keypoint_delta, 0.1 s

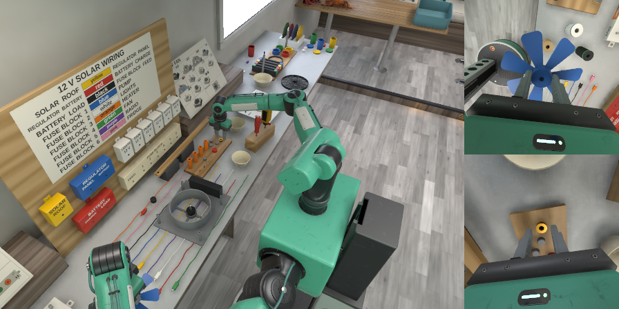R -51 1112 1267, 0 100 0, 89 0 -46, 34. L -274 888 340, 1 100 -1, -88 1 47, 36. Base. Camera 1160, 1 70 71, 100 -1 0

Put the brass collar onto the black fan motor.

R501518501499500500499500500 L500500500509500496491500505 B500500500
